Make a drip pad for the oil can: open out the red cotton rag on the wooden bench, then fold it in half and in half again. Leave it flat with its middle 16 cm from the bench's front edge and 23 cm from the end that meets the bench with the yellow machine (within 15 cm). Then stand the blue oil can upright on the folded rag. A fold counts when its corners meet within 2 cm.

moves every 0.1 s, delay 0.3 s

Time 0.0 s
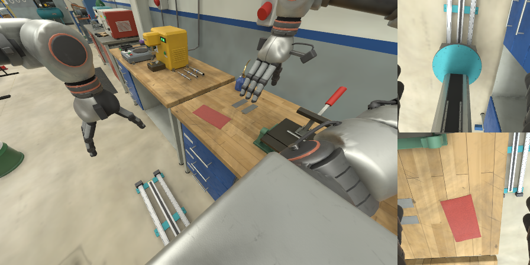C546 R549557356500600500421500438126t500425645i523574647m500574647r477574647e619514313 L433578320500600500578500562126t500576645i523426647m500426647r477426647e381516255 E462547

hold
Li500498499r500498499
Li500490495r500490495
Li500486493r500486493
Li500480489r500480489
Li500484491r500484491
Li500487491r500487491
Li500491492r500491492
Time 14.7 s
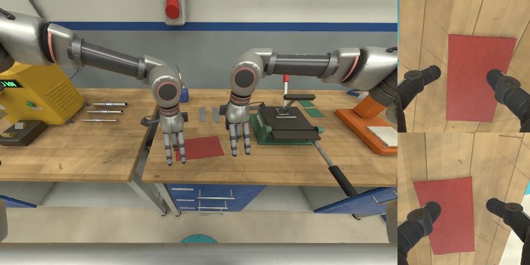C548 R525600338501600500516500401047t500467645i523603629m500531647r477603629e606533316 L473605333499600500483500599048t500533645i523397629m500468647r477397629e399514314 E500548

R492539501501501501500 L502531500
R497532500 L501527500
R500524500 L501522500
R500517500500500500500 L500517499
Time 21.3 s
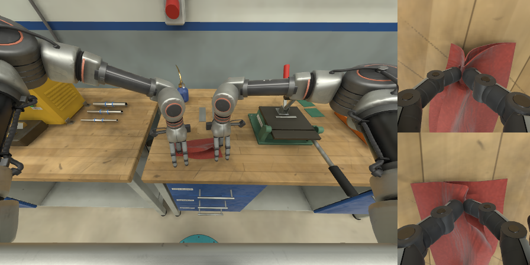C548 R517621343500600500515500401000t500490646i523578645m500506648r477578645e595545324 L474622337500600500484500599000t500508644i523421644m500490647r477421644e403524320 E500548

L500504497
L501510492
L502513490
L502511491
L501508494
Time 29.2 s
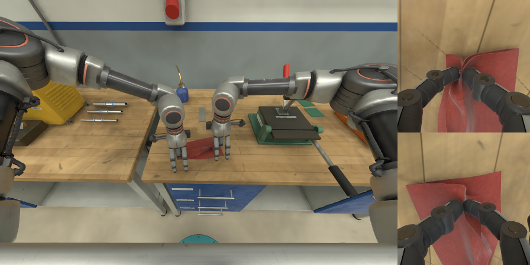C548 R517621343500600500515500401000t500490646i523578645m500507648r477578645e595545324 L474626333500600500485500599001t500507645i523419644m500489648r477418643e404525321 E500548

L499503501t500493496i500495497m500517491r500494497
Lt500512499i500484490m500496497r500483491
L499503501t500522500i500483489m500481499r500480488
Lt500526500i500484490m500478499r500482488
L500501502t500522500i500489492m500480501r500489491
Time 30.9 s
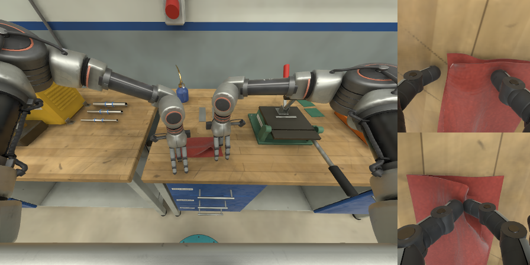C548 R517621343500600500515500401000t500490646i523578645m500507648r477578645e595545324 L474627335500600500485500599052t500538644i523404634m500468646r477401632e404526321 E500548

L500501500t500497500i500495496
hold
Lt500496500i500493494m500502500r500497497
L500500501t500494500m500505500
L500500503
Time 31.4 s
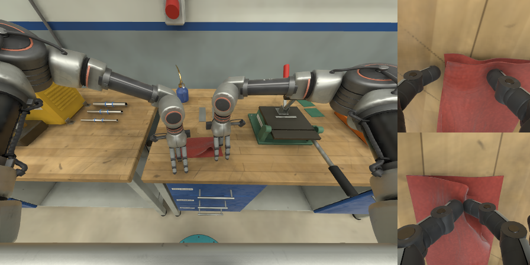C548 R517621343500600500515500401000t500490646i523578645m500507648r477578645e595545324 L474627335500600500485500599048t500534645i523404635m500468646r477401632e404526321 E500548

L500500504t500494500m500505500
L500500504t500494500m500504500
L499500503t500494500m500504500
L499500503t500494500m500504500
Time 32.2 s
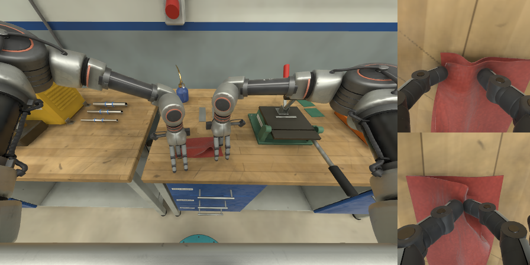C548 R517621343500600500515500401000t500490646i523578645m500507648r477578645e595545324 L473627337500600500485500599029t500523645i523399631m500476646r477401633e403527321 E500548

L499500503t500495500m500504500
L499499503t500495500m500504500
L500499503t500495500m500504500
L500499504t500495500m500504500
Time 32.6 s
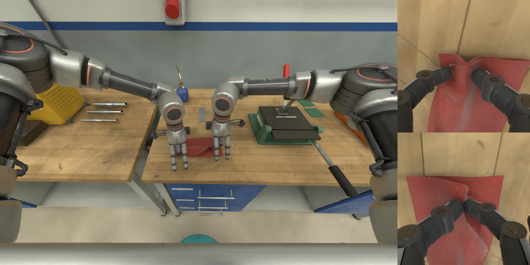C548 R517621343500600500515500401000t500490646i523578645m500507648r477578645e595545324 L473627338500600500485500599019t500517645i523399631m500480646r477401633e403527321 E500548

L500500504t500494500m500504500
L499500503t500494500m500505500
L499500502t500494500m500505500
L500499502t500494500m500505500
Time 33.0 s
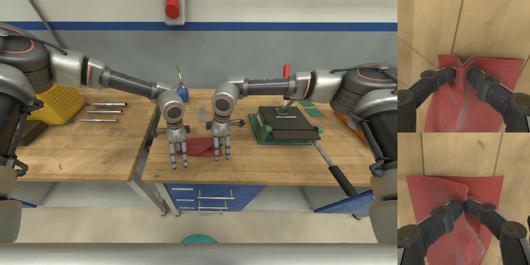C548 R517621343500600500515500401000t500490646i523578645m500507648r477578645e595545324 L473626340500600500485500599010t500512645i523399631m500485646r477401633e403527321 E500548

L500500502t500493499m500506499
Lm500508499
Lt500494497m500508497
Lt500488494i500501501m500518492r500498499
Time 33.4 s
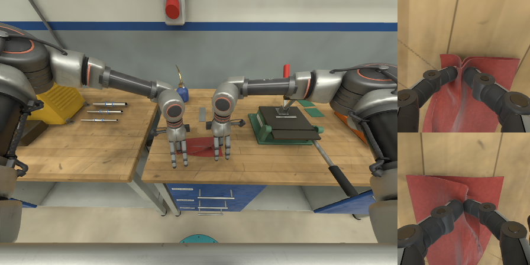C548 R517621343500600500515500401000t500490646i523578645m500507648r477578645e595545324 L473626341500600500485500599005t500508646i523399631m500486648r477401633e403528321 E500548

Lt500482491i500504503m500526487r500502501
Lt500481490i500507506m500529486r500505504
L500500500i500507506m500528486r500506505
Li500506505r500507505
Li500505504
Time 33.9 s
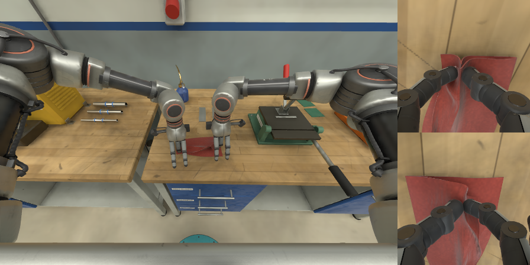C548 R517621343500600500515500401000t500490646i523578645m500507648r477578645e595545324 L473626341500600500485500599002t500506646i523400632m500486648r477401633e403528321 E500548

L500501499t500492494i500500499m500518491r500501500
L500501498t500510499i500496497m500500497r500492494
L500501497t500520499i500488490m500487499r500488491
L501501496t500523500m500484500r500490492
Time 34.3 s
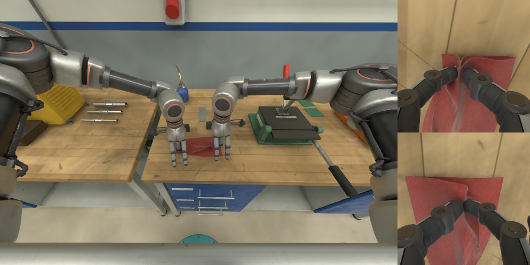C548 R517621343500600500515500401000t500490646i523578645m500507648r477578645e595545324 L473626341500600500485500599001t500506646i523408638m500487648r477409639e403528321 E500548

L501501496t500521500i500492493m500485501
L501501497t500511500m500493500r500498498
L500501497t500504500i500496496m500498500r500497497
L500501497
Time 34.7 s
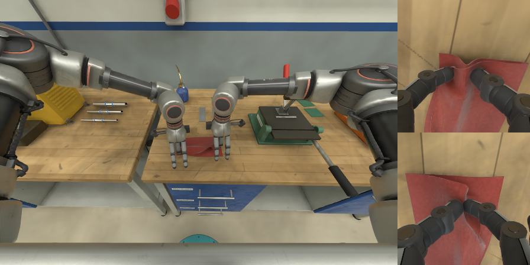C548 R517621343500600500515500401000t500490646i523578645m500507648r477578645e595545324 L473627340500600500485500599023t500520645i523402633m500479646r477399631e403528321 E500548

L500501497i500496496e500495499
L501500497
L501500496
L501500496
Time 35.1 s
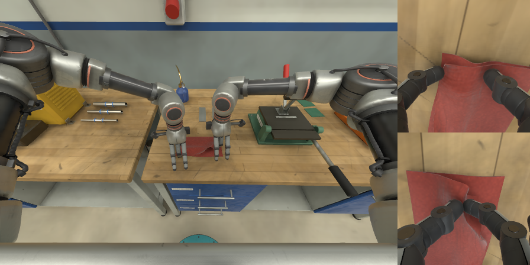C548 R517621343500600500515500401000t500490646i523578645m500507648r477578645e595545324 L473627338500600500485500599041t500530645i523400632m500472647r477400632e403528321 E500548

L500500497
R500499501 L500499498
R500492504 L500490498
R499484509 L500481497
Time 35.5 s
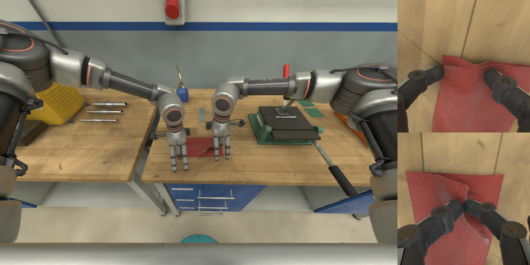C548 R517621343500600500515500401000t500490646i523578645m500507648r477578645e595545324 L473627337500600500485500599041t500530645i523400632m500472647r477400632e404526321 E500548

R498481516 L500479493
R497481522 L500481491
R497485527 L499485490
R496489530 L499489490
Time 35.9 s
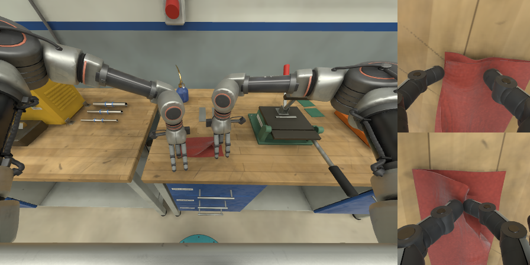C548 R516618345500600500515500401000t500490646i523578645m500507648r477578645e595543323 L473623336500600500485500599041t500530645i523400632m500472647r477400632e403524320 E500548

R496495531 L500493492
R496502531 L500495495
R496508531 L500496496
R497512530 L500497497
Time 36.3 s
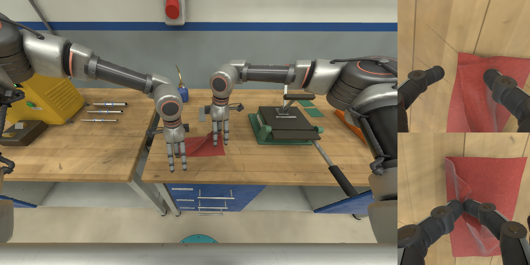C548 R515611357500600500515500401000t500490646i523578645m500507648r477578645e591541325 L473616331500600500485500599041t500530645i523400632m500472647r477400632e401519318 E500548

R497517527 L500499498
R497522522 L500500498
R498523517
R499520512 L500500499
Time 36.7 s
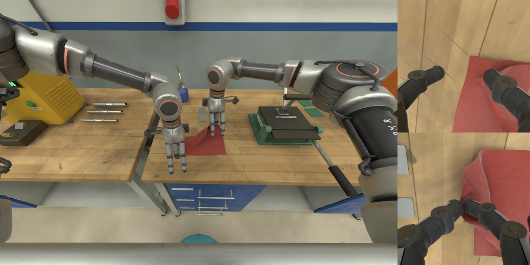C548 R513614370500600499515499401000t500490646i523578645m500507648r477578645e583545327 L473614329500600500485500599041t500530645i523400632m500472647r477400632e401518317 E500548

R499512506
R500504501
hold
hold
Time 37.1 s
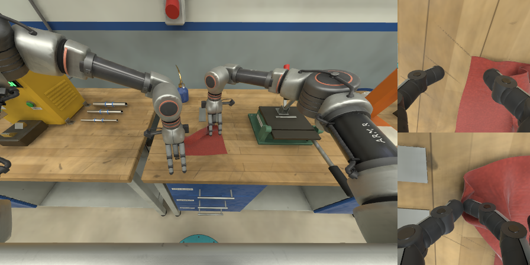C548 R512623378500600500515500401000t500490646i523578645m500507648r477578645e578551329 L473614329500600500485500599041t500530645i523400632m500472647r477400632e401518317 E500548

hold
hold
hold
hold
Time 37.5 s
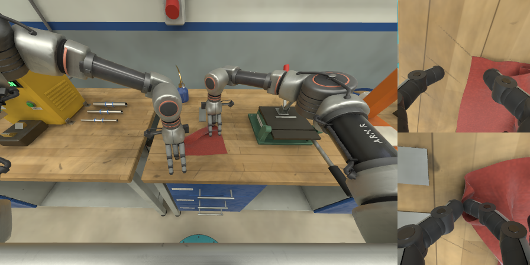C548 R512624379500600500515500401000t500490646i523578645m500507648r477578645e577552329 L473614329500600500485500599041t500530645i523400632m500472647r477400632e401518317 E500548

hold
R500499501t500515492i500502498m500476486r500502498 Lt500497499i500497497m500503499r500498498
R500498502t500501497i500511494m500493494r500511494 Lt500493498i500499499m500510497r500499499
Rt500486499i500518489m500514498r500518489 Lt500497499i500497497m500503499r500497498
R499499502t500480500m500521499 Lt500493498i500499499m500510498r500499499
R499499503t500479500i500513491m500524500r500513491 Lt500501501i500496496m500496502r500497497
R500499503t500487500i500510492m500514500r500510492
R500499502t500495500m500505500 Li500496496r500498498
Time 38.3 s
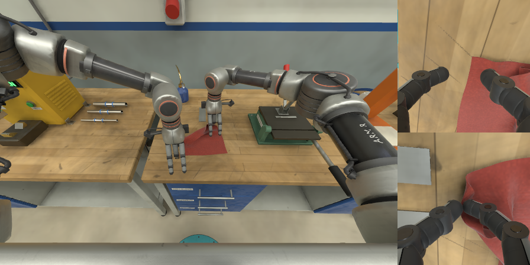C548 R512623379500600500515500401001t500489644i523587641m500507646r477587641e577551329 L473614329500600500485500599031t500526644i523402633m500478645r477401632e401518317 E500548

R500497501
R500488500 L501501502500502500500t500501500
R500479498e502486499 L502502503500505500500
R502474490500501500500e509482497 L503504505500506500500
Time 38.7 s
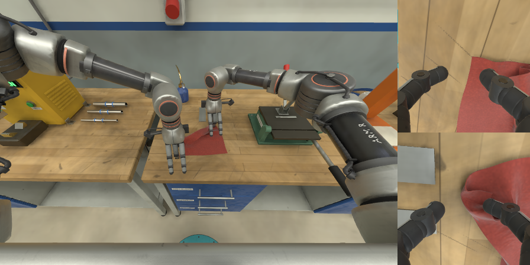C548 R512623380500600500515500401040t500470645i523601631m500528646r477601631e576551329 L473614329500600500485500599034t500526645i523402633m500475647r477398630e401518317 E500548

R504474480500503500500e516481495 L504505507500505500500i500496496
R507481469500504500500e523484493 L504504506500503500500
R509489462499504500500e525487492 L503503505
R510495459499504500500 L503504505
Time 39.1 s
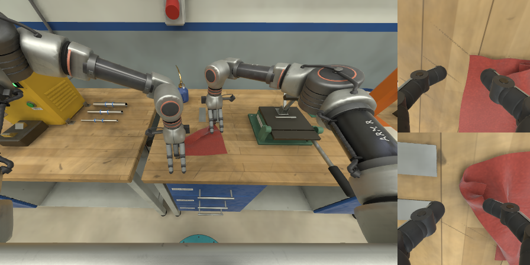C548 R512615378500600500514501401039t500471645i523602629m500528646r477602629e578546328 L474615330500600500491500600035t500527645i523402634m500474647r477398629e401519318 E500548

R510499458499504500500 L503504506
R509506459 L503504506i500496497
R509513460 L503504506
R509519463 L503504506
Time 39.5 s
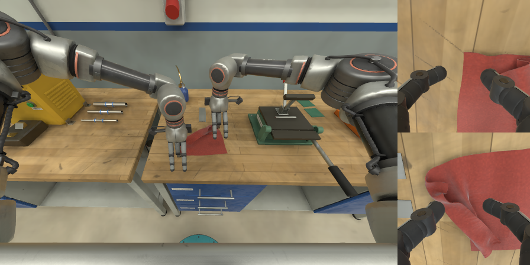C548 R516609363500600501508501400039t500471645i523602629m500528646r477602629e589540325 L476617333500600500494500600035t500527645i523403634m500474647r477398629e403521319 E500548

R508522467 L503503505i500496496
R505515480 L502502503
Li500496497
R500500500
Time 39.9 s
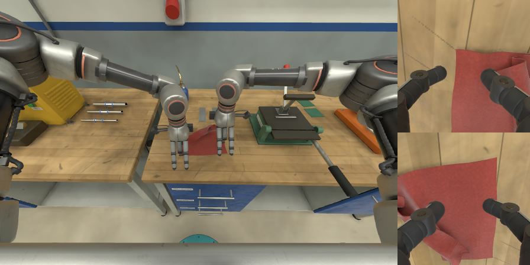C548 R520614346500600501506501400039t500471645i523602629m500528646r477602629e598541322 L477619336500600500493500600035t500527645i523401632m500474647r477398629e405523320 E500548

hold
R501502500 L500502500i500499499
R504514501 L500511501
R506526502500499500500 L501520502501500499500
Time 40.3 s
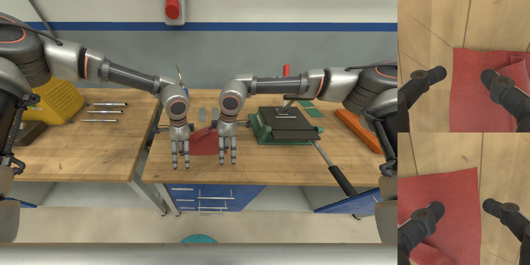C548 R521618340500600500506500400039t500471645i523602629m500528646r477602629e600542321 L477619336500600500494500600035t500527645i523399630m500474647r477398629e405523321 E500548

R505526501 L501521502
R502518501 L500517501
R500509500 L500509500
L500503499
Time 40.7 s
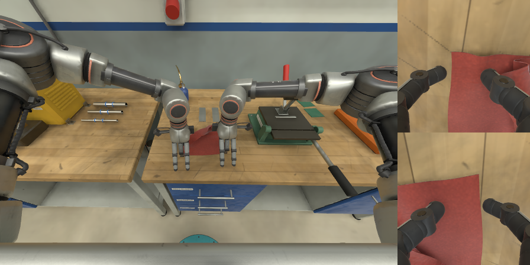C548 R523624341500600500507500400039t500471645i523602629m500528646r477602629e601546321 L477624337500600500494500600035t500527645i523398629m500474647r477398629e406526322 E500548

hold
hold
Rt500502500m500498500 Lt500498500m500502500
Rt500504500m500496500 Lt500496500m500504500
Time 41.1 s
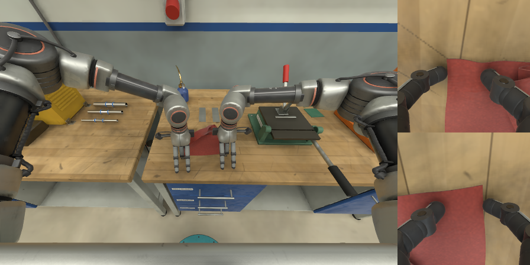C547 R523628341500600501507501400039t500471645i523602629m500528646r477602629e601548322 L478628337501600501493499600034t500527645i523398629m500475646r477398629e407528323 E500548

R500503500m500496500
Rt500504500m500496500 Lt500496500m500504500
Rt500504500m500496500 Lt500496501m500504501
Rt500504500m500496500
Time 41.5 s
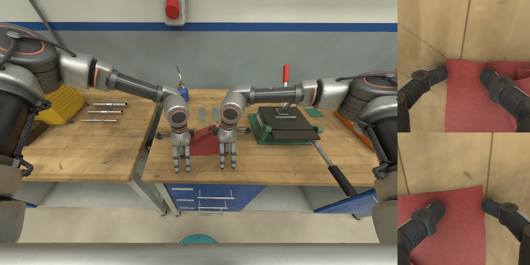C547 R523628341500600501507501400035t500472645i523602629m500526646r477602629e601548322 L478628337501600501493499600032t500526644i523398629m500477646r477398629e407528323 E500548

Rt500504500m500496500 L499503500t500496500m500504500
Rt500504500m500496500 Lt500495500m500505500
Rm500496500 Lt500495500m500505500
Rt500504500m500496500 Lt500495500m500505500
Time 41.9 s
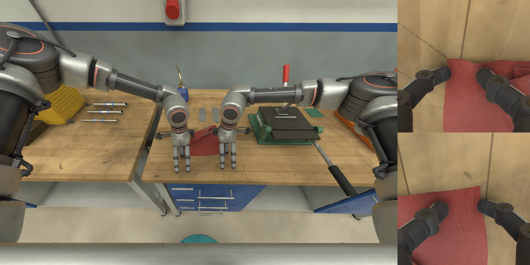C547 R523628341500600501507501400028t500475644i523602629m500521646r477602629e601548322 L478628337501600501493499600025t500522645i523398629m500479647r477398629e407528323 E500548

Rm500496501 Lt500495500m500505500
Rt500503501m500496501 Lt500496500m500505500
Rt500503501m500495500 Lt500496500m500505500
Rt500503501m500495500 Lt500496500m500505500
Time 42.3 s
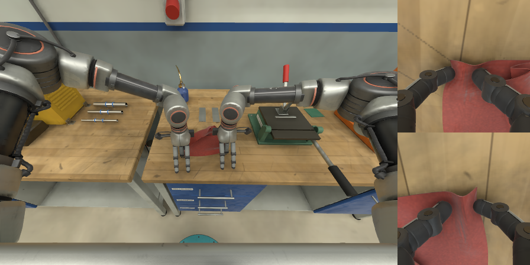C547 R523628341500600501507501400020t500479644i523602629m500517646r477602629e601548322 L478628337501600501493499600016t500517645i523398629m500484646r477398629e406528323 E500548

Rt500504501m500494500 Lm500505500
Rt500504500m500495500 Lt500497500m500504500
Rt500504500m500495500 Lt500497501m500504500
Rt500504500m500494500 Lt500497501m500504500
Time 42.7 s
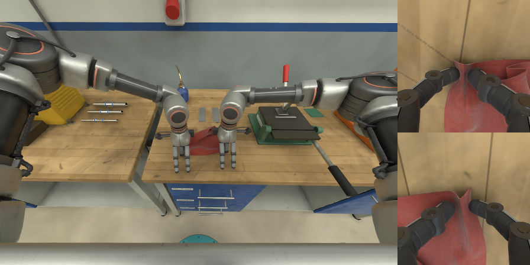C547 R523628341500600501507501400012t500482645i523602629m500512647r477602629e601548322 L478628337501600501493499600006t500513644i523398629m500489646r477398629e407528323 E500548

Rt500504501m500495500 Lt500497501m500504500
Rm500494500 Lt500501500m500505500
Rt500501501m500494500 Lt500501500m500506500
Rt500505498i500499501m500491496r500499501 Lt500499500m500502499
